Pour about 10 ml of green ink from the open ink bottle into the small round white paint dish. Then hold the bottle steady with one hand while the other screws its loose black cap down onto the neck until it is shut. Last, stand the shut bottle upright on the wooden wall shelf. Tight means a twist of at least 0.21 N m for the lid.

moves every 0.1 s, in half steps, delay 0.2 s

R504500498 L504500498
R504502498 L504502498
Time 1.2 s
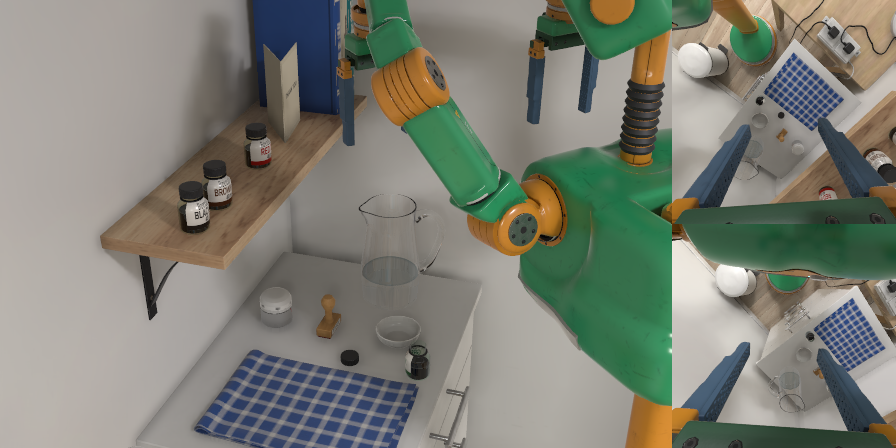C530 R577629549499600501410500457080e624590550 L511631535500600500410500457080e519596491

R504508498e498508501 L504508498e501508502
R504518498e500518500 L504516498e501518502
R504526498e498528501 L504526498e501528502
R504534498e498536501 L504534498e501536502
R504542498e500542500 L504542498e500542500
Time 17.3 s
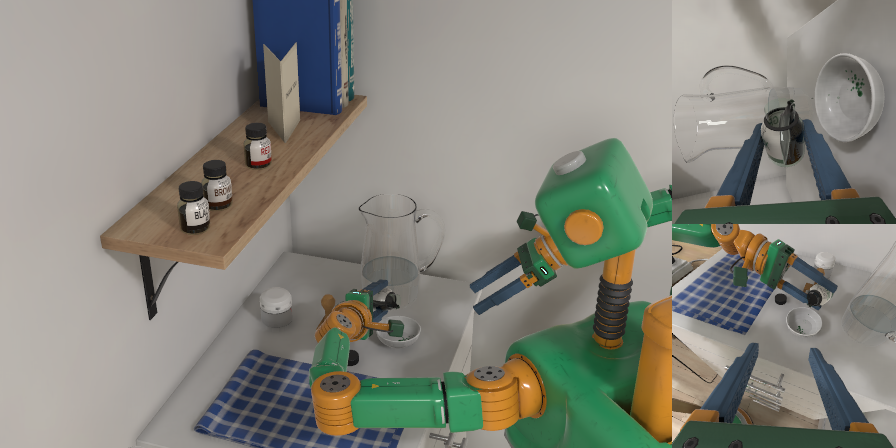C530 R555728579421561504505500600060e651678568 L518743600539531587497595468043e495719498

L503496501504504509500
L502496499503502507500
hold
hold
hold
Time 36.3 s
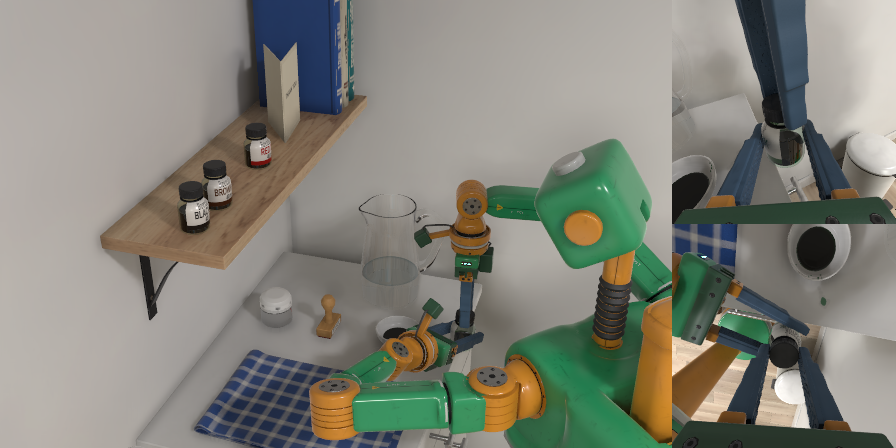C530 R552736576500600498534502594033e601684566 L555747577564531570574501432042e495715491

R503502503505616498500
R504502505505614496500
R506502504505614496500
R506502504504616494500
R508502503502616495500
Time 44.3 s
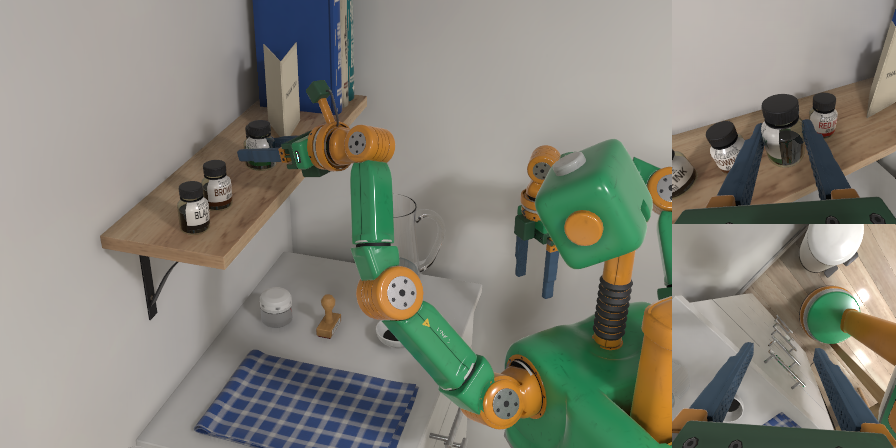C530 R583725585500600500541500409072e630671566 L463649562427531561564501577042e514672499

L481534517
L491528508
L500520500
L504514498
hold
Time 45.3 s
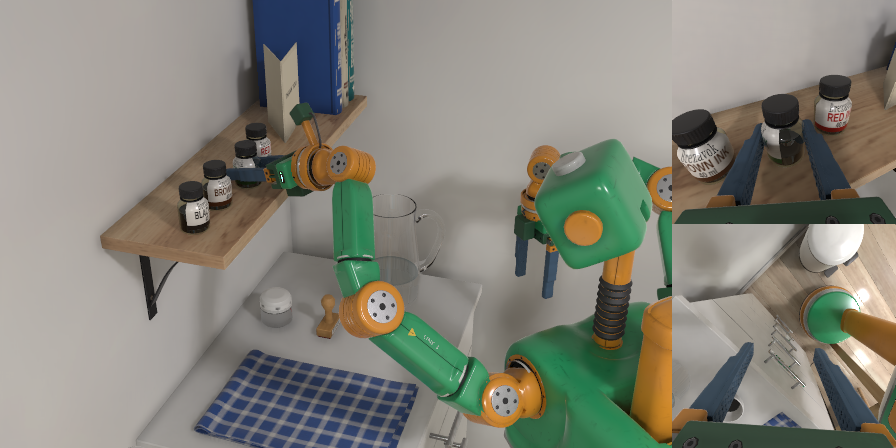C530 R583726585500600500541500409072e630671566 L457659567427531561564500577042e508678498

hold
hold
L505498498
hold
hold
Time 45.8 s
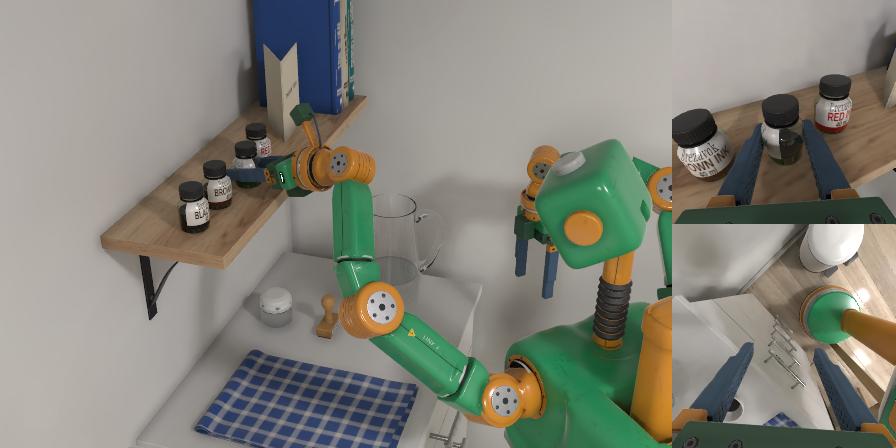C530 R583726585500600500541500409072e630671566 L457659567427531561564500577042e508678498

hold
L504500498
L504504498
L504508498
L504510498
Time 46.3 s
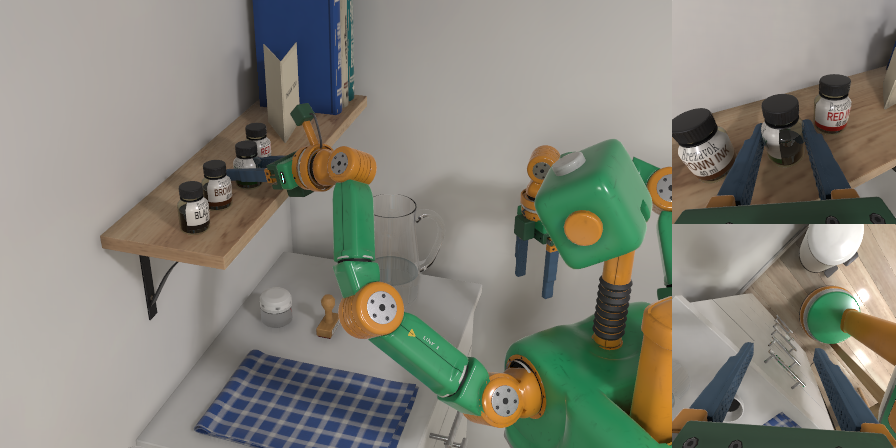C530 R583726585500600500541500409072e630671566 L458659567427531561564500577042e507678498

L502498499
hold
hold
hold
hold
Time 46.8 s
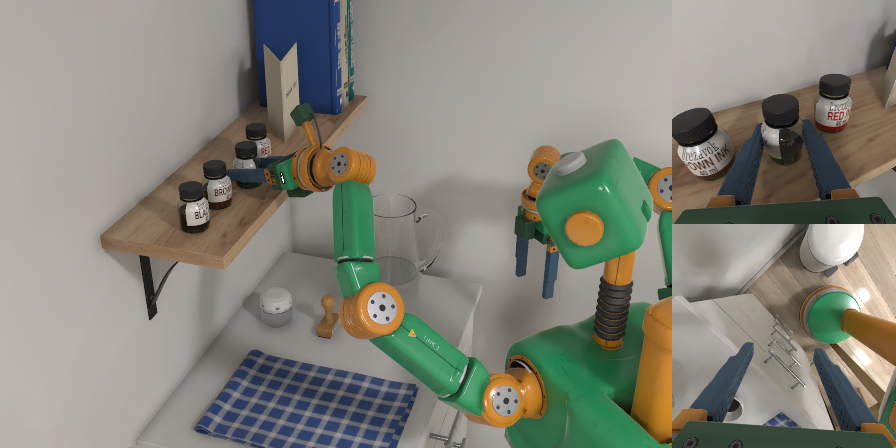C530 R583726585500600500541500409072e630671566 L457659567427531561564500577042e507679498

hold
L504500500500500500516
L504500500
hold
hold
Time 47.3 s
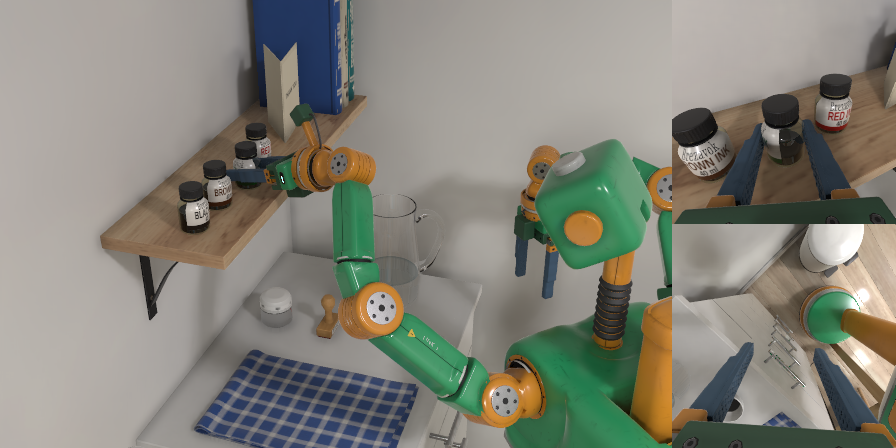C530 R583725585500600500541500409072e630671566 L457659567427531561564500577050e507679498

L507498495
L513496490
L521494484
L531494476
L542492466
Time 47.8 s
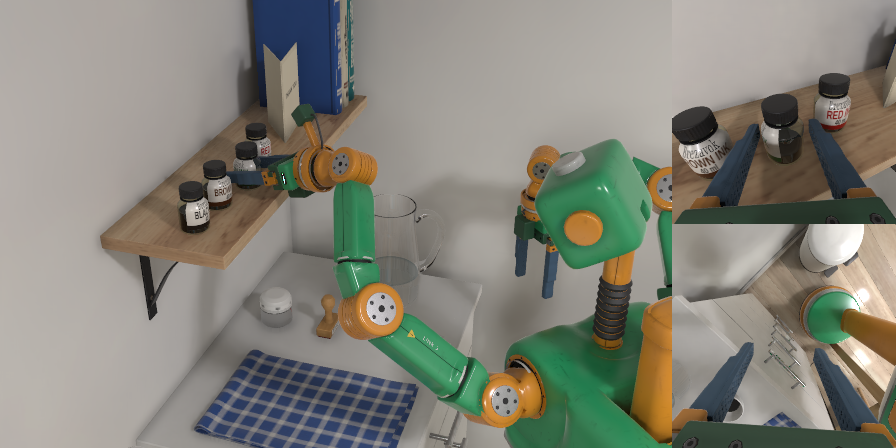C530 R583726585500600500541500409072e630671566 L458659566427531561564500577058e507679497

L552488460
L557486456499500498513
L559486455
L552486460499500498509e504496489
L539488470
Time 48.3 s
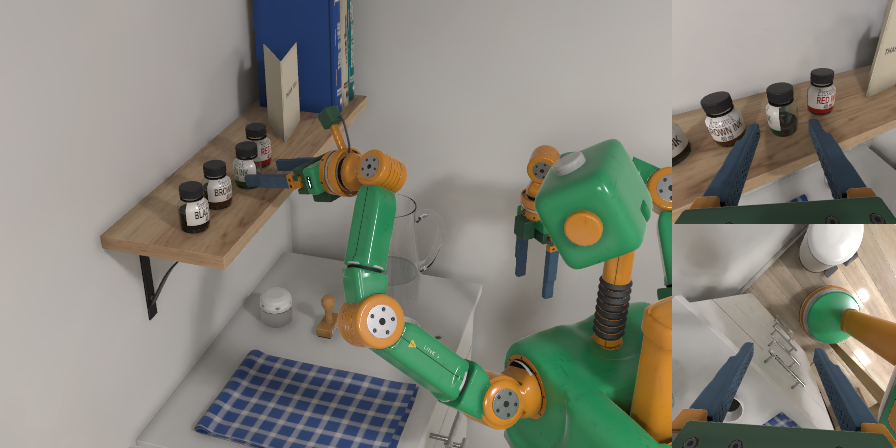C530 R583725585500600499541499409072e630671566 L470656556426530561564500577071e508678490

L523494483
hold
hold
hold
hold
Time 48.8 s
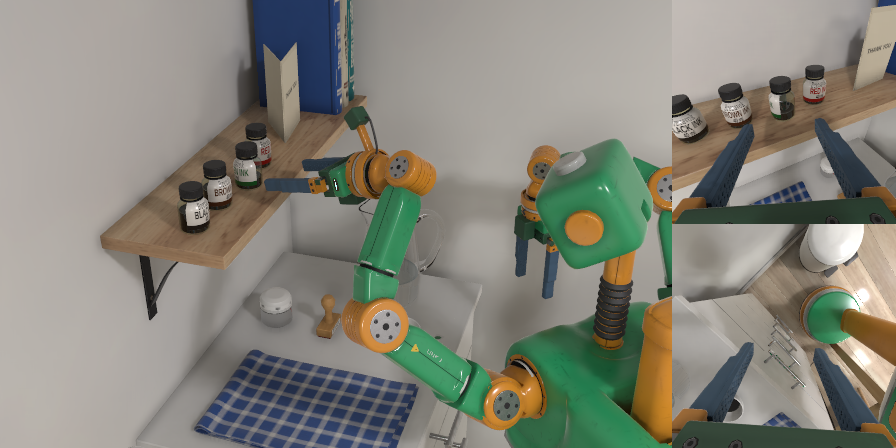C530 R583726585500600500541500409072e630671566 L477654551426531560564500577073e508677489

hold
hold
hold
hold
hold
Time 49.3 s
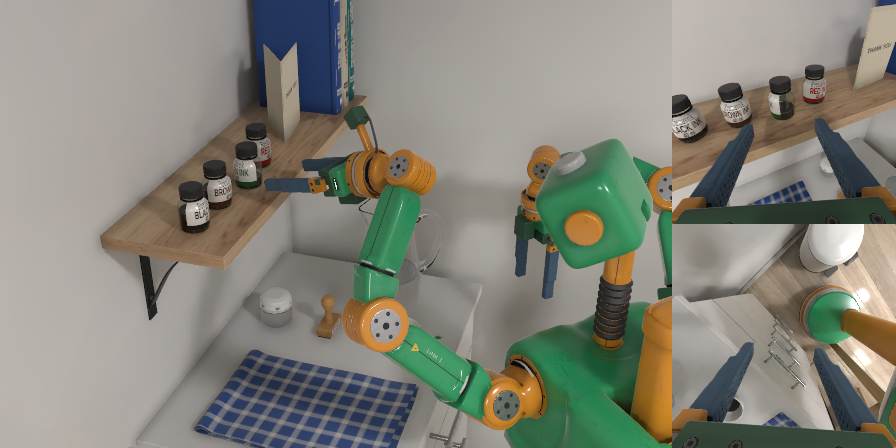C530 R583726585500600500541500409072e630671566 L477654551427531560564500577073e508677489

hold
hold
hold
hold
hold
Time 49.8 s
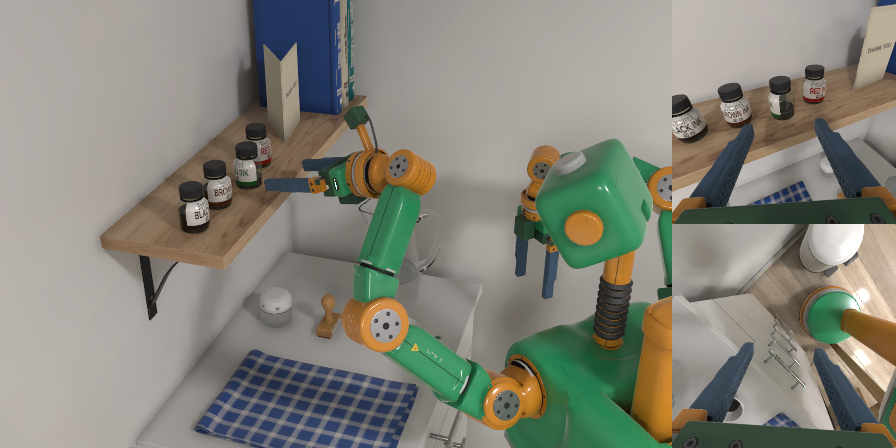C530 R583726585500600500541500409072e630671566 L477654551427531560564500577073e508677489

hold
hold
hold
hold
hold
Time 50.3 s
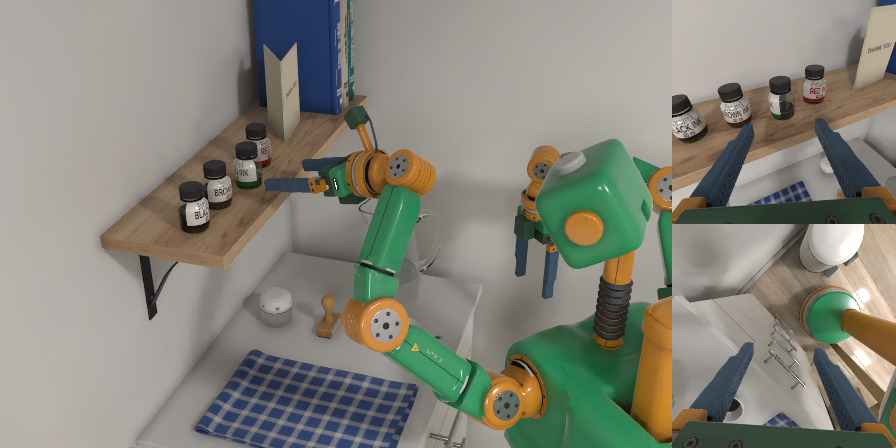C530 R583726585500600500541500409072e630671566 L477654551427531560564500577073e508677489

done
